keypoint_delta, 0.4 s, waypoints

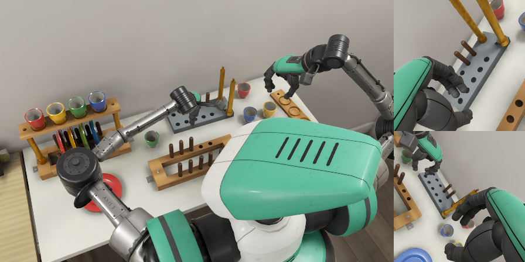R 249 781 740, 0 100 0, -78 0 62, 36, tips 15 22 124, 24 72 125, 7 72 125, -10 40 66, -22 39 59. L 4 960 784, 0 100 -1, -12 -1 -99, 25, tips 15 -27 125, 23 -67 125, 6 -67 125, -10 -42 61, -22 -40 55. Base. Camera 1946, 1 80 60, 100 -2 0

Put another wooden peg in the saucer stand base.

R500500501500501500500501500t500500500r500500500l500500500 L519524637500499496501499505t500500500i501499500m500499500r500502505l501501504 B500500500
